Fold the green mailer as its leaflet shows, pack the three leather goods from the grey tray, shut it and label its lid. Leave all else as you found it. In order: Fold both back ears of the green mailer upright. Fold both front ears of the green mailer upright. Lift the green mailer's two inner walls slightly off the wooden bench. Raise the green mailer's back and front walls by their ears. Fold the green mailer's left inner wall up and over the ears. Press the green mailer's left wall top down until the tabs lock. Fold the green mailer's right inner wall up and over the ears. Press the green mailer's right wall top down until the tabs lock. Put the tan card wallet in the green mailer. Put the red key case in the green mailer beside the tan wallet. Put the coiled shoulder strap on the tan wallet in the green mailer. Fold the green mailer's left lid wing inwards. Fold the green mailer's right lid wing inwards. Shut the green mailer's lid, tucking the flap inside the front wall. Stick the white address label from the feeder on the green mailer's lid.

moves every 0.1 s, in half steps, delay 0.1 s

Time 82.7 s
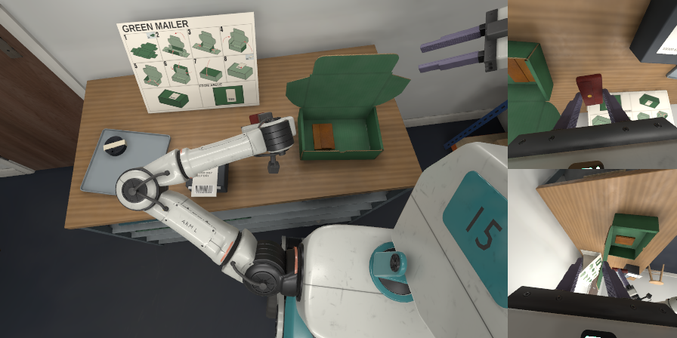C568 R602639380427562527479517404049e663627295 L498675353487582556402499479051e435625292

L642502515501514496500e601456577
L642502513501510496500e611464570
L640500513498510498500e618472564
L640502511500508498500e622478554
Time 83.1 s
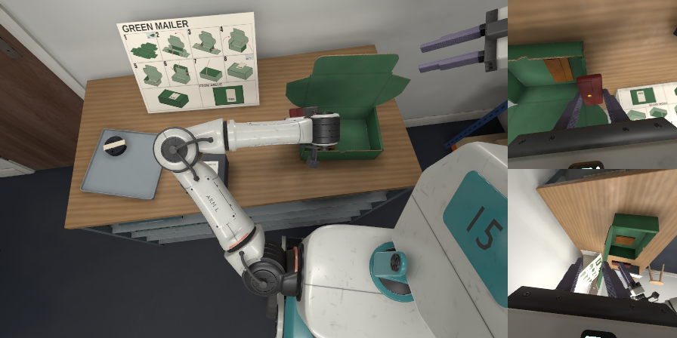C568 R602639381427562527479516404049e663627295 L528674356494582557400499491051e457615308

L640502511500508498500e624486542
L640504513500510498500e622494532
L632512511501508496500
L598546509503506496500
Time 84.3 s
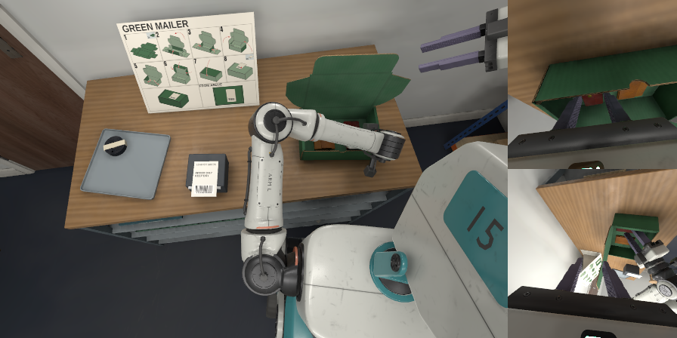C568 R602639381427562527479517404049e663627295 L573701359501582558400500501066e500625324

hold
hold
L500450502e496470489
L498402502
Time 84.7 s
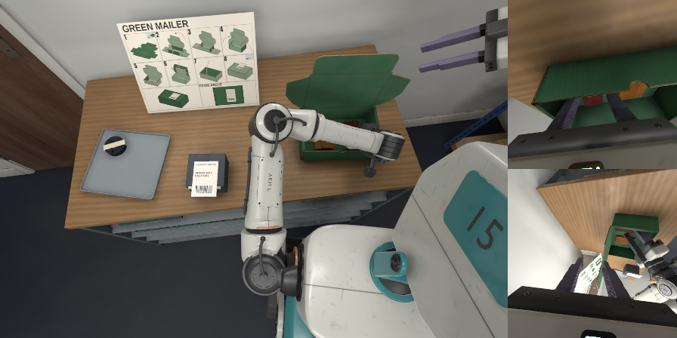C568 R602639381427562527479516404049e663627295 L572697359500582558400500501066e500622323

L486384497
L466396496498498500508
L426428494
L390462489500498500515
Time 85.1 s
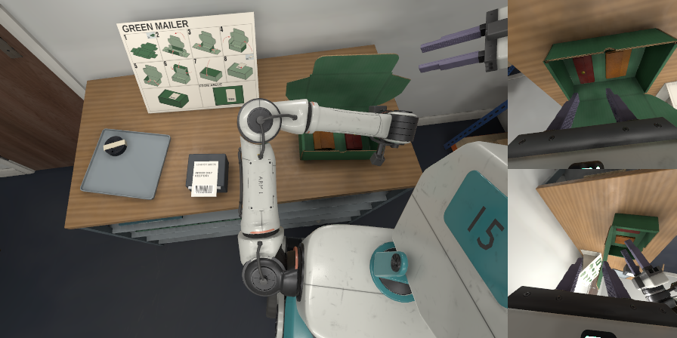C568 R602639380426562527479516404049e663627295 L564676358500582557400500500067e489613319

L372488488e380498469
L368500487500496502507e377508460
L366506486e377520452
L366508486500496502505e379530442
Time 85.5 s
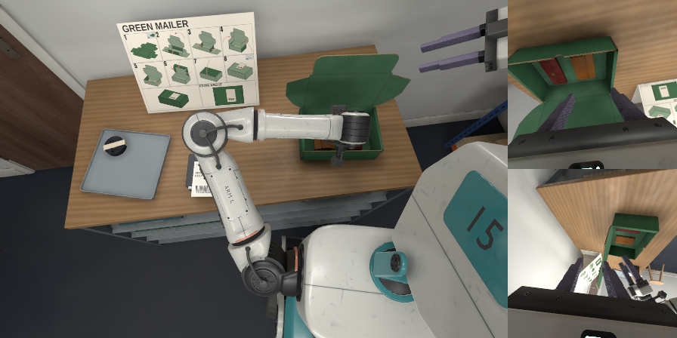C568 R602639380426562527479516404049e663627295 L536674356499582558400500499088e461615310

L366508486e381540430
L366508486498496502500e387550419
L366508488498496502500e399560411
L365508490500496502500e409570403
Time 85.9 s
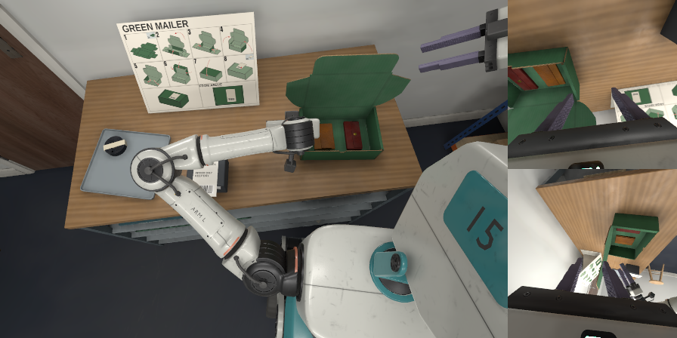C568 R602639380426562527479516404049e663627295 L507675354498582557400500497093e436626293

L365510492500494502500e422572397
L365510492
L365510492500496502500
L365510492500494502500
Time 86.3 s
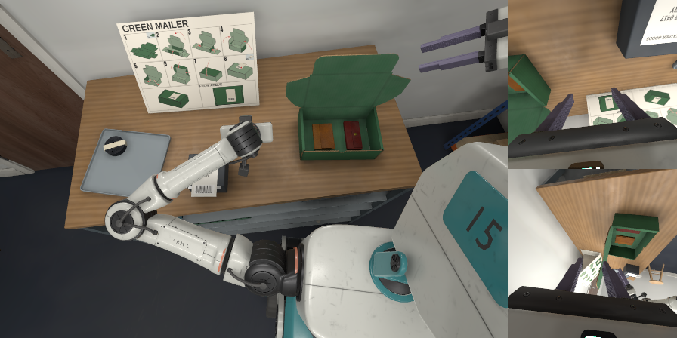C568 R602639380426562527479516404049e663627295 L481677352497582557400500494093e424638276

L367510493
L367508493500496502500
L365508490500496500500
L367508491500494500500e504546450
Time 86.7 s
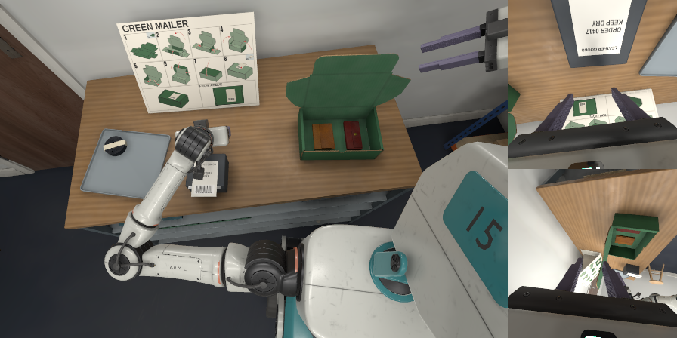C568 R602639380426562527479517404049e663627295 L452679351495582557400500492093e419653256

L367508493e505538462
L367508493500496502500e505526473
L367510493500496502500e504516480
L367510493500496502500e502508490
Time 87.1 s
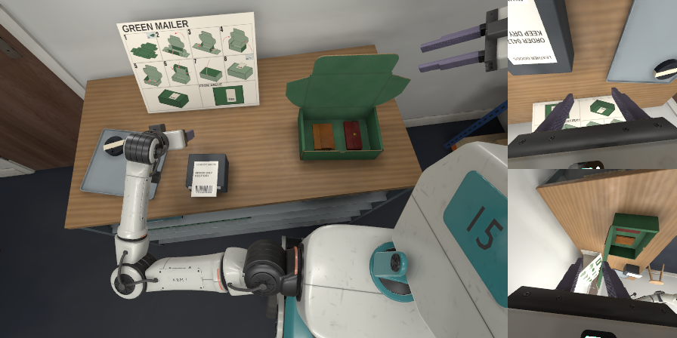C568 R602639380427562527479517404049e663627295 L419681350494582557401501489093e420662246

L367508493500494502500
L367506495
L367506495501496504500e496486520
L367506495501496504500e496484530
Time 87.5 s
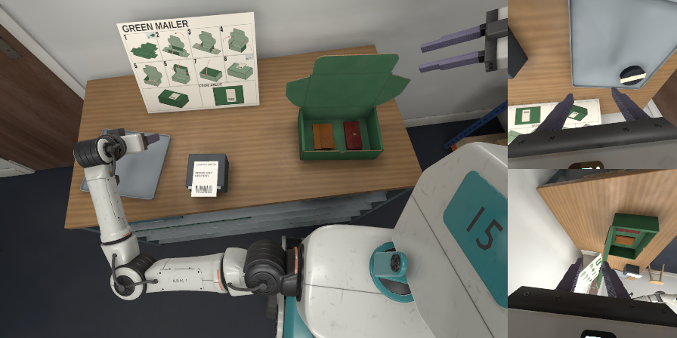C568 R602639380427562527479517404049e663627295 L390683348493582557401501486093e419661247

L369506495502494502500
L377506495
L421502497499496504500
hold
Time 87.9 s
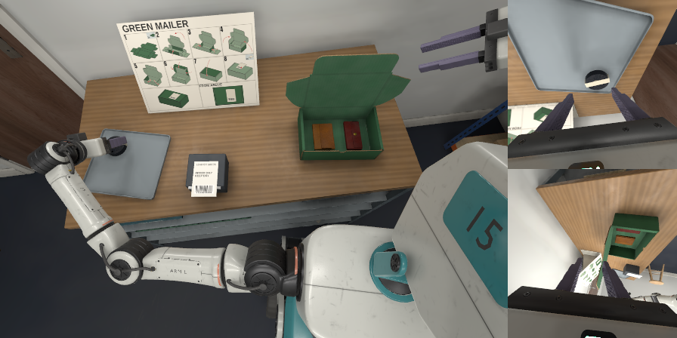C568 R602639381427562527479517404049e663627295 L367685347492582557401501484093e419655254

L497496506
hold
L499502504
L496524511500500500500
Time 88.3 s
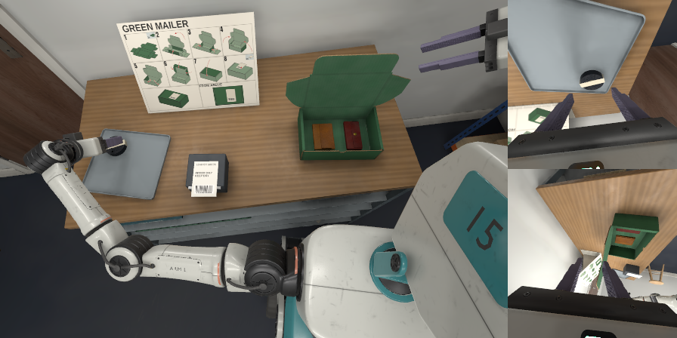C568 R602639380427562527479517404049e663627295 L365685347490582556401500483093e419654256

L494548521
L493554523
L495546517
L495540513
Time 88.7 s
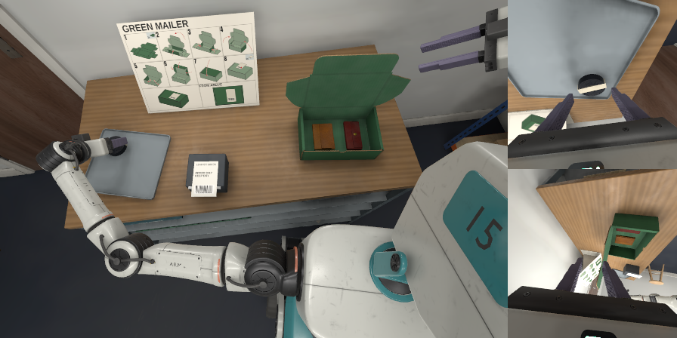C568 R602639381427562527479517404049e663627295 L364694351490582556401500483093e419653257

L498536512
L498524508
hold
L500500500
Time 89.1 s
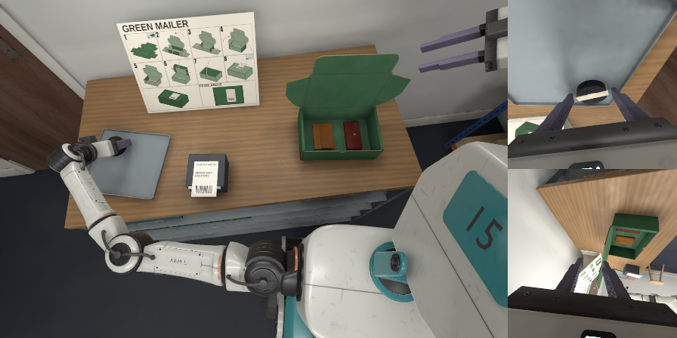C568 R602639381427562527479517404049e663627295 L364701353490582556401500483093e419653259

L500498500500500500467
hold
L500500500
hold
hold
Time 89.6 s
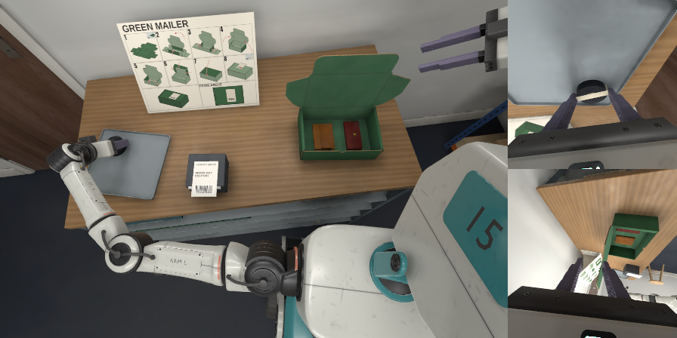C568 R602639380427562527479517404049e663627295 L364700353490582556401500483073e419652259

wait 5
L500502500
hold
hold
L500464500
L502426498
L514408501
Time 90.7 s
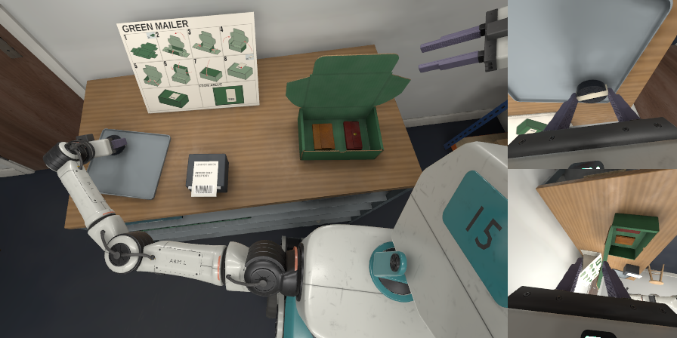C568 R602639381427562527479517404049e663627295 L364695353490582556401500483072e419652259

L528414501
L566438505500502500500
Re500500500 L603466506500504500500e499534465
L624486503500504500500e499540461
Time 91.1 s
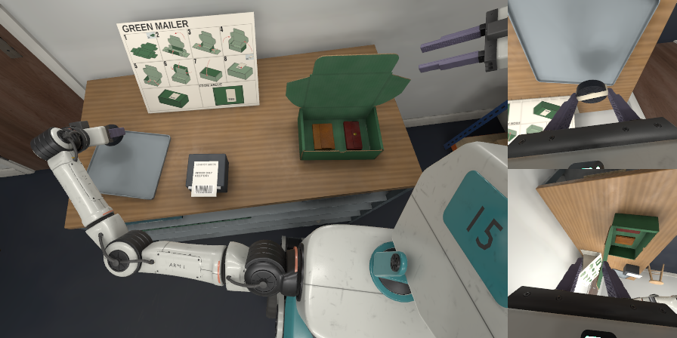C568 R602639380427562527479516404049e663627295 L374680353490582556401499484072e419652258

L633494505500506498500e502534468
L636498504
L636496504501506496500
L638498504499508496500
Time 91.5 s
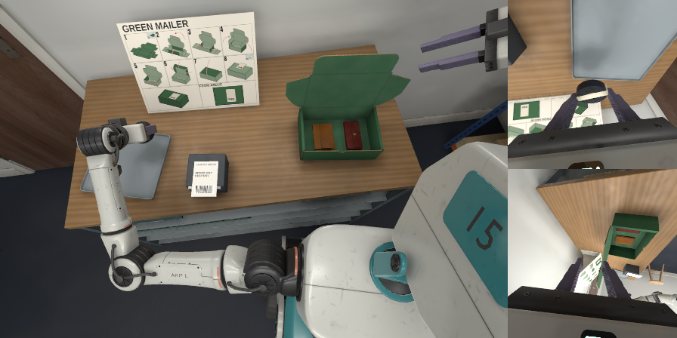C568 R602639380427562527479516404049e663627295 L406678354491581557401499487072e419659250

L638498504e499496504
L638498504498506498500e499494516
L638496504500506498500
L638496504500506498500
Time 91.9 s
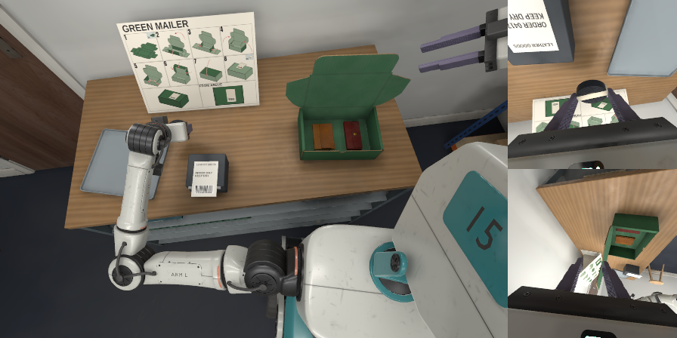C568 R602639380427562527479516404049e663627295 L435677354493582557401499490072e419658252

L638498504498506498500
L638498504498506498500
L638498504498506498500
L636498504500506498500
